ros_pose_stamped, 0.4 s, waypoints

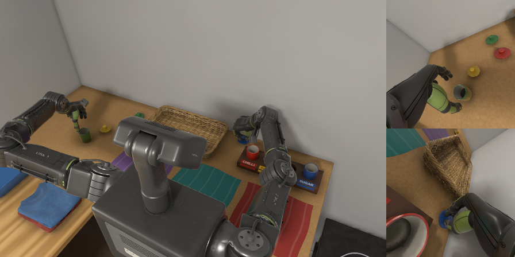R 654 42 30, 30 0 -95, -3 100 -1, 7, tips 16 34 124, 23 53 125, 6 59 126, -10 41 58, -21 41 53. L 333 683 112, 0 0 -100, -85 -52 0, 72, tips 15 -3 124, 24 -90 126, 6 -90 125, -10 -40 66, -21 -39 60. Base. Camera -290 -307 971, 63 41 -66, 51 -86 -5
right_pose: {position: {x: 0.6538, y: 0.0422, z: 0.0302}, orientation: {x: -0.014, y: 0.988, z: -0.003, w: 0.151}}
right_gripper: {position: 0.0073}
right_thumb: {thumb_x: 0.0155, thumb_y: 0.0338, thumb_z: 0.1243}
right_index: {index_x: 0.0232, index_y: 0.0529, index_z: 0.1249}
right_middle: {middle_x: 0.0057, middle_y: 0.0593, middle_z: 0.1258}
right_ring: {ring_x: -0.0096, ring_y: 0.0407, ring_z: 0.0580}
right_little: {little_x: -0.0214, little_y: 0.0409, little_z: 0.0528}
left_pose: {position: {x: 0.3328, y: 0.6833, z: 0.1117}, orientation: {x: -0.873, y: 0.488, z: 0.001, w: 0.001}}
left_gripper: {position: 0.0715}
left_thumb: {thumb_x: 0.0148, thumb_y: -0.0033, thumb_z: 0.1243}
left_index: {index_x: 0.0235, index_y: -0.0900, index_z: 0.1255}
left_middle: {middle_x: 0.0058, middle_y: -0.0897, middle_z: 0.1252}
left_ring: {ring_x: -0.0099, ring_y: -0.0402, ring_z: 0.0665}
left_little: {little_x: -0.0208, little_y: -0.0389, little_z: 0.0596}
base: {forward: 0.0000, left: 0.0000, turn_left: 0.000}

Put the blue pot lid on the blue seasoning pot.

right_pose: {position: {x: 0.6497, y: 0.0408, z: 0.0805}, orientation: {x: -0.014, y: 0.988, z: -0.003, w: 0.151}}
right_gripper: {position: 0.0000}
right_thumb: {thumb_x: 0.0158, thumb_y: 0.0492, thumb_z: 0.1192}
right_index: {index_x: 0.0222, index_y: 0.0489, index_z: 0.1230}
right_middle: {middle_x: 0.0061, middle_y: 0.0486, middle_z: 0.1209}
right_ring: {ring_x: -0.0102, ring_y: 0.0434, ring_z: 0.0554}
right_little: {little_x: -0.0214, little_y: 0.0419, little_z: 0.0508}
left_pose: {position: {x: 0.3329, y: 0.6834, z: 0.1115}, orientation: {x: -0.873, y: 0.488, z: 0.001, w: 0.001}}
left_gripper: {position: 0.0717}
left_thumb: {thumb_x: 0.0150, thumb_y: -0.0037, thumb_z: 0.1242}
left_index: {index_x: 0.0234, index_y: -0.0898, index_z: 0.1256}
left_ring: {ring_x: -0.0100, ring_y: -0.0401, ring_z: 0.0667}
left_little: {little_x: -0.0205, little_y: -0.0389, little_z: 0.0596}
base: {forward: -0.0001, left: -0.0001, turn_left: 0.000}
